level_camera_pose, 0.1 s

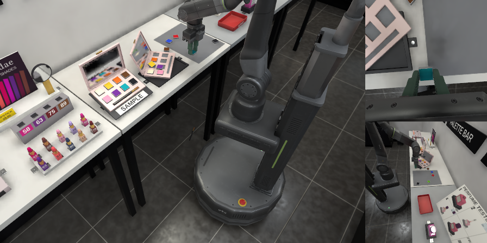R 59 785 1111, -1 100 -1, 65 1 76, 28. Camera 1708, 1 77 64, 100 -1 0
R515696528499600499565501576028

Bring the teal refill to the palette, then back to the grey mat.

R523700532500600499565500576026
